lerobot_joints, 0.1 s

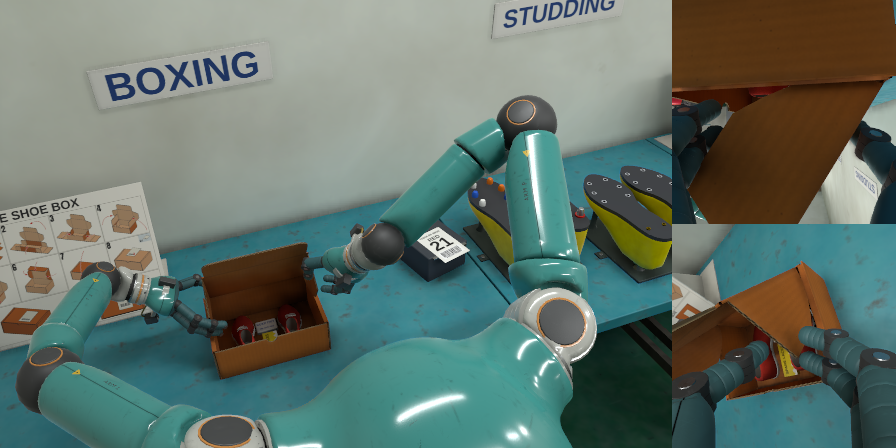R joints 145 59 -118 135 -132 49 69, 486 -45 174, 63 29 -72, -30 -76 -58, 24, tips 0 -21 146, 12 20 146, -12 20 147. L joints 93 62 -77 62 -25 77 -12, 571 154 113, -19 -84 -51, 96 -26 7, 98, tips 0 59 145, 12 -57 146, -12 -57 147. Torso joints 417. Base. Camera -338 235 949, 75 -30 -59, -41 -91 -6
{"right_j1.pos": 145.4, "right_j2.pos": 59.1, "right_j3.pos": -118.4, "right_j4.pos": 135.2, "right_j5.pos": -131.8, "right_j6.pos": 49.4, "right_j7.pos": 69.1, "right_grip.pos": 19, "right_thumb_x.pos": 0.0, "right_thumb_y.pos": -20.9, "right_thumb_z.pos": 145.6, "right_index_x.pos": 11.5, "right_index_y.pos": 19.6, "right_index_z.pos": 146.3, "right_middle_x.pos": -11.5, "right_middle_y.pos": 19.9, "right_middle_z.pos": 146.7, "left_j1.pos": 92.6, "left_j2.pos": 61.6, "left_j3.pos": -77.4, "left_j4.pos": 62.4, "left_j5.pos": -25.2, "left_j6.pos": 76.7, "left_j7.pos": -11.6, "left_grip.pos": 78, "left_thumb_x.pos": 0.0, "left_thumb_y.pos": 58.6, "left_thumb_z.pos": 145.4, "left_index_x.pos": 11.5, "left_index_y.pos": -57.2, "left_index_z.pos": 146.4, "left_middle_x.pos": -11.5, "left_middle_y.pos": -56.6, "left_middle_z.pos": 146.9, "t1.pos": 417.3, "forward.pos": 0.0, "left.pos": 0.0, "turn_left.pos": 0.0}

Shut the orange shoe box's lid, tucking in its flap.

{"right_j1.pos": 151.7, "right_j2.pos": 62.8, "right_j3.pos": -120.5, "right_j4.pos": 135.9, "right_j5.pos": -121.4, "right_j6.pos": 45.1, "right_j7.pos": 59.6, "right_grip.pos": 12, "right_thumb_x.pos": 0.0, "right_thumb_y.pos": -15.9, "right_thumb_z.pos": 145.6, "right_index_x.pos": 11.5, "right_index_y.pos": 15.6, "right_index_z.pos": 146.3, "right_middle_x.pos": -11.5, "right_middle_y.pos": 14.9, "right_middle_z.pos": 146.7, "left_j1.pos": 92.7, "left_j2.pos": 61.6, "left_j3.pos": -77.5, "left_j4.pos": 62.5, "left_j5.pos": -25.3, "left_j6.pos": 76.7, "left_j7.pos": -11.4, "left_grip.pos": 76, "left_thumb_x.pos": 0.0, "left_thumb_y.pos": 56.6, "left_thumb_z.pos": 145.4, "left_index_x.pos": 11.5, "left_index_y.pos": -56.4, "left_index_z.pos": 147.0, "left_middle_x.pos": -11.5, "left_middle_y.pos": -56.5, "left_middle_z.pos": 147.4, "t1.pos": 416.6, "forward.pos": 0.1, "left.pos": -0.1, "turn_left.pos": 0.0}
